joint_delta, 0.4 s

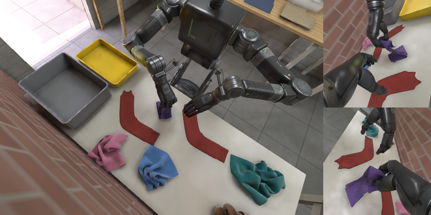R joints 70 13 -57 93 68 -79 -2, 472 70 154, -1 0 -100, 34 94 0, 1, tips 19 45 121, 22 63 126, 4 59 126, -13 54 122, -28 56 109. L joints 88 69 -77 123 83 -62 17, 427 211 182, 0 0 -100, -77 64 0, 89, tips 15 5 124, 21 -99 125, 3 -99 125, -12 -99 122, -27 -99 105. Torso joints 265. Base. Camera 828 231 892, -38 -20 -90, -59 80 7

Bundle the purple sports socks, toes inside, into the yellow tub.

R495456477446419531576499t500524487i498479492m501490495r500500500l500500500 L500500500500500500501499t500500500i500500500m500500500l500499500 B500500500
